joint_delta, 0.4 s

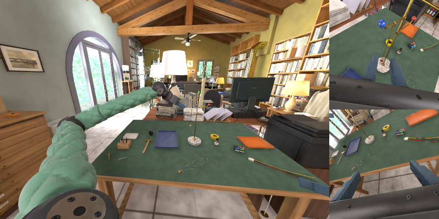R joints 60 54 -46 142 66 -59 -135, 582 -67 204, 50 73 -46, 72 -65 -24, 110. L joints 62 87 -39 118 -92 58 14, 704 509 292, 76 -27 -59, -34 -94 -1, 26. Torso joints 485. Camera 123 70 490, 66 69 -29, 72 -69 0

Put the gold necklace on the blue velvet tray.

R500500500501500499501500 L495483498493484486506500
